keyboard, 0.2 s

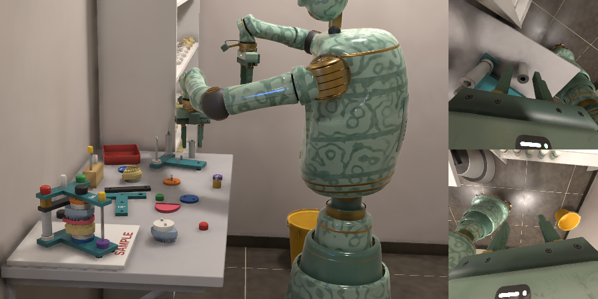R 94 439 2420, 0 100 -1, -26 1 96, 60. L -88 588 2105, 0 100 0, 98 0 22, 40. Base. Camera 1486, 1 28 96, 100 -3 0

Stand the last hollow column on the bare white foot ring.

L> x40
